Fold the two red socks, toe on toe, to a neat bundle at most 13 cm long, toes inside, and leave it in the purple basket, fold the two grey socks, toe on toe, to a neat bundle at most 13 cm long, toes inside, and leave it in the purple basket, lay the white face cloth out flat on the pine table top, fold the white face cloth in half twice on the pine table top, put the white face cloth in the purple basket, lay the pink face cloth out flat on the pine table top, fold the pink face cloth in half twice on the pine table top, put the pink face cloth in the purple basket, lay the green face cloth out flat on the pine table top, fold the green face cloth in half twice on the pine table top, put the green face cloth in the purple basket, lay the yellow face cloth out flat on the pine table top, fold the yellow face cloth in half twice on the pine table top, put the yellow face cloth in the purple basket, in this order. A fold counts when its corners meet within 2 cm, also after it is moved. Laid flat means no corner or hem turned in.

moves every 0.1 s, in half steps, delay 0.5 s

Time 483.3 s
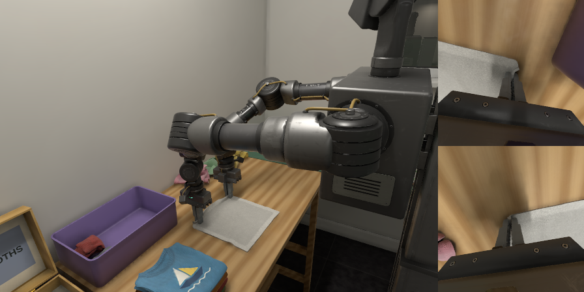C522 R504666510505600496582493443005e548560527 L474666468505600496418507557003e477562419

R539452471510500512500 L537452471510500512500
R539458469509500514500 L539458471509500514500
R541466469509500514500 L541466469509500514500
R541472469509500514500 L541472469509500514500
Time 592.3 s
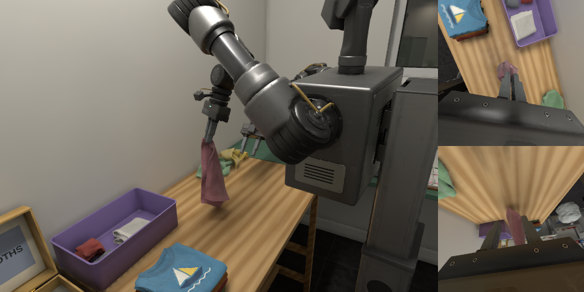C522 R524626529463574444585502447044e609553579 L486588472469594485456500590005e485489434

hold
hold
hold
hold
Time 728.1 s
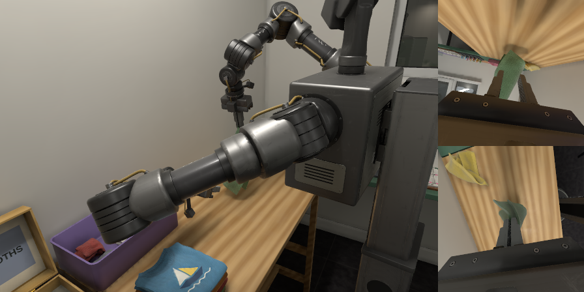C522 R517589515513597520583500444003e557494529 L489633474549547573417500556032e448580364

R500520500
hold
hold
R500500500
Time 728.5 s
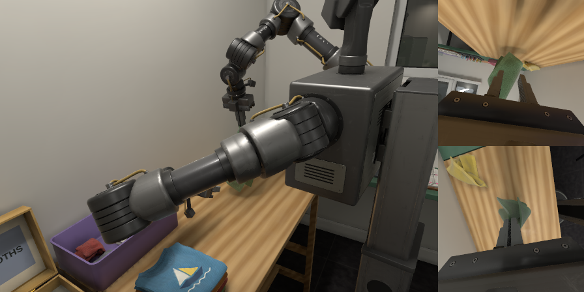C522 R518589513514597522583500444003e556492526 L489633474549547573417500556032e448580364

hold
hold
hold
hold
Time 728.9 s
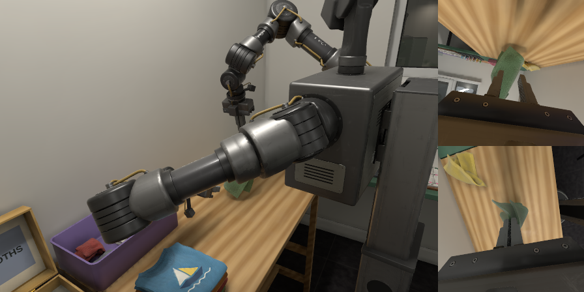C522 R518593513514597521583500444003e555494526 L489633474549547573417500556032e448580364

hold
hold
hold
hold
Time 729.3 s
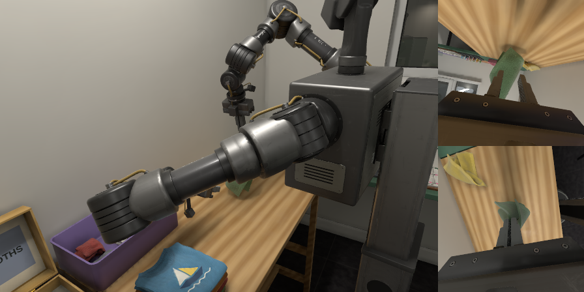C522 R518593513514597521583500444003e555494526 L489633474549547573417500556032e448580364

hold
hold
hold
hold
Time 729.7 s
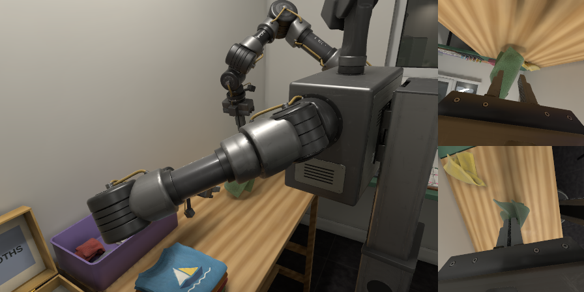C522 R518593513514597521583500444003e555494526 L489633474549547573417500556032e448580364

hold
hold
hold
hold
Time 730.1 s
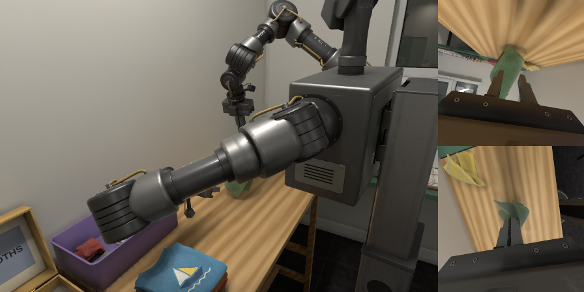C522 R518593513514597521583500444003e555494526 L489633474549547573417500556032e448580364

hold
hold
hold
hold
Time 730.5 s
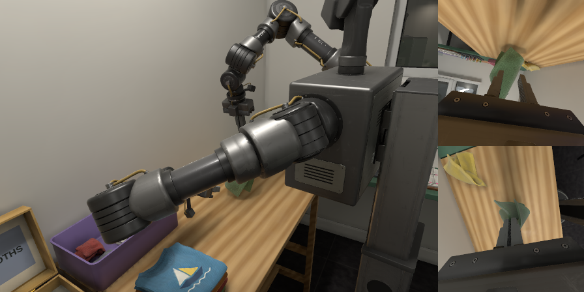C522 R518593513514597521583500444003e555494526 L489633474549547573417500556032e448580364

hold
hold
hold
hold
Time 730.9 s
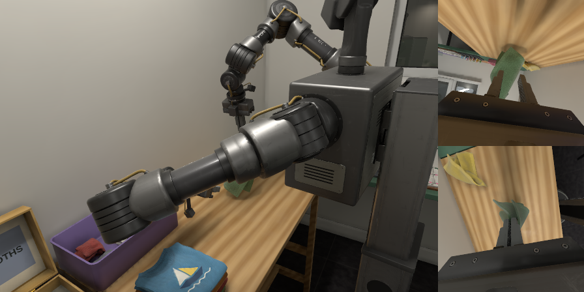C522 R518593513514597521583500444003e555494526 L489633474549547573417500556032e448580364

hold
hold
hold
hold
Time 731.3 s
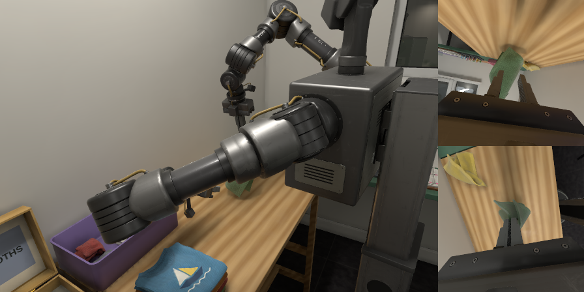C522 R518593513514597521583500444003e555494526 L489633474549547573417500556032e448580364

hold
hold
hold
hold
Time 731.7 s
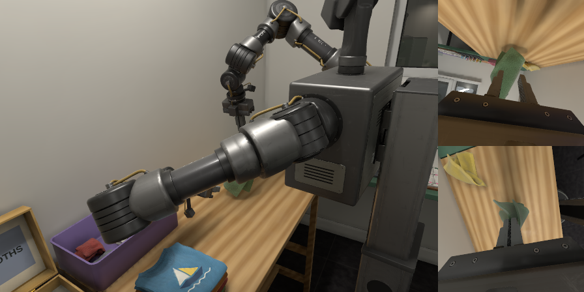C522 R518593513514597521583500444003e555494526 L489633474549547573417500556032e448580364

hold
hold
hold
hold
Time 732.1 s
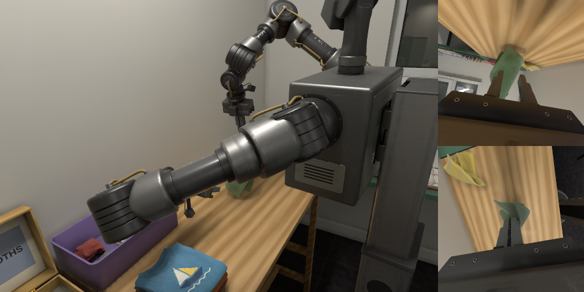C522 R518593513514597521583500444003e555494526 L489633474549547573417500556032e448580364

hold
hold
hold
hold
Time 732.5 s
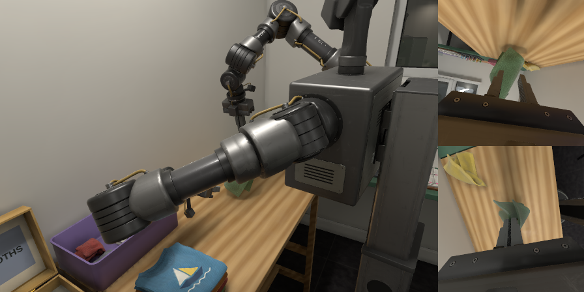C522 R518593513514597521583500444003e555494526 L489633474549547573417500556032e448580364

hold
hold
R502500500500498500500
R500498500500486500500 L502496502498500500500
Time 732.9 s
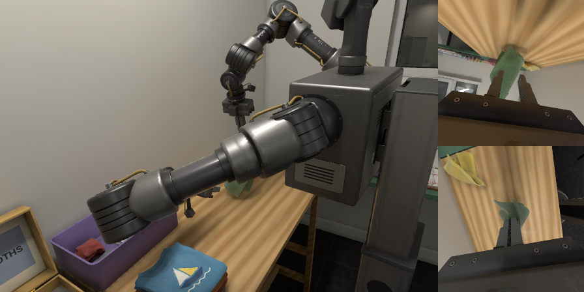C522 R518593513514597521583500444003e555494526 L489633474549547573417500556032e448580364

R500498500500472500500 L502494502496500502500
R500496498500464500500 L502490502496500504500
R502496496500462500500 L502490502496500504500
R500494496500462500500 L502488504496500502500
R500494496500460500500 L502488504496500502500
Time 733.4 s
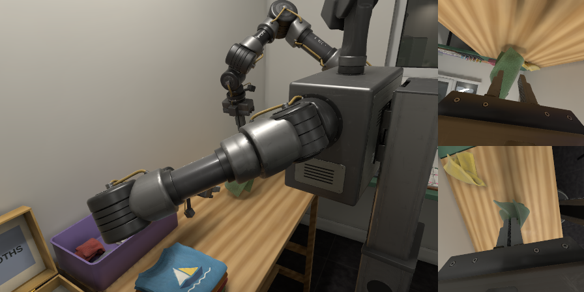C522 R518593513514597522583500444003e555494527 L489633474549547573417500556032e448580364

R500494496500460500500e512484494 L504486504496500504500
R502494496500462500500 L504484504496500504500
R502494496500462500500 L504482504496500504500
R502494496498462500500 L504486504496500502500
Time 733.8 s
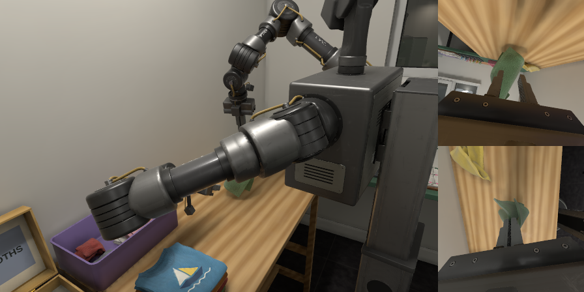C522 R518592513509597524593500463003e556493526 L490632475548550572417500556032e447579365

R500496496498462500500 L504486506496500502500
R500498496500462500500 L504486504496500502500
R500498496500462500500 L504484504496500504500
R500498494500462500500e512490502 L504486504494500504500
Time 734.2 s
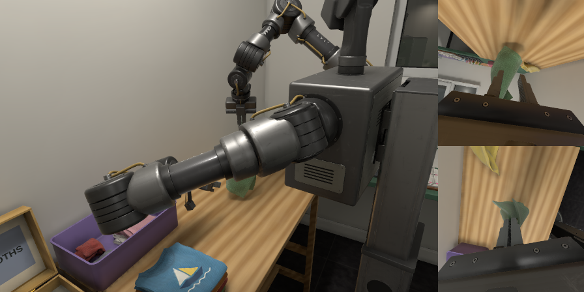C522 R518591512503597526599500489003e558490525 L490629475547553571417500556032e447576366

R500498496500462500500 L504486506494500504500
R500500498500462500500 L504486506
R500500496500462500500 L504486506496500504500
R500500496500462500500 L504486506494500504500
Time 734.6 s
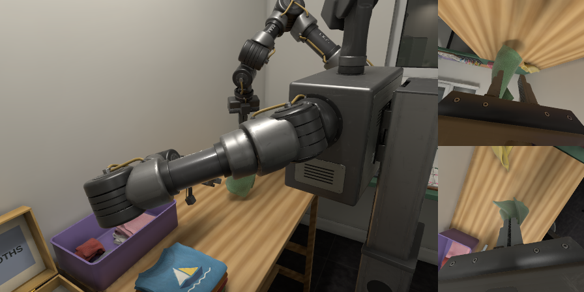C522 R518591512496597525599500515003e561488527 L491626476546555569417500555032e446574368

R502498496500462500500 L504486506
R502498496498462502500 L504486506496500502500
R502500496498462500500 L506486506496500504500
R500500496500462500500e514498512 L506486506494500504500
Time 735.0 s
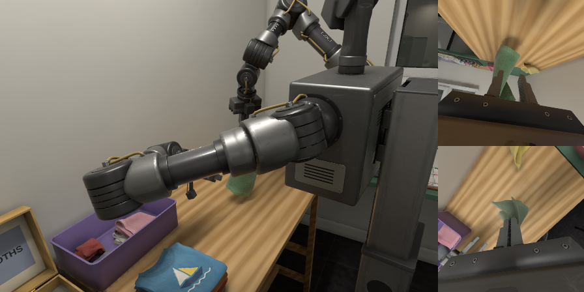C522 R518590511490597524592500540003e563487528 L491623477545559567417500555032e445572371

R500500496500462500500 L506484508494500504500
R500500496500462500500 L504486506
R502500496500462500500 L506484508496500504500
R502500496500462500500 L506486508496502504500
